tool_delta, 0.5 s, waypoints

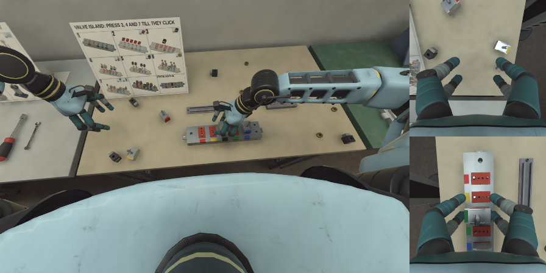R 58 472 247, -43 90 -3, -7 -1 100, 39, tips 19 -28 131, 19 28 131, -19 30 131, -19 -31 132. L -349 406 245, 22 97 2, 9 0 -100, 61, tips 19 38 131, 19 -38 131, -19 -38 131, -19 39 131. Base. Camera 571, 0 92 40, 100 0 0

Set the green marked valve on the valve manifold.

R438510489501499499501t500499500i500500500m500486497r500517496 L499500500500500500500t500500500i500500500m500501500r500499500 B500501500
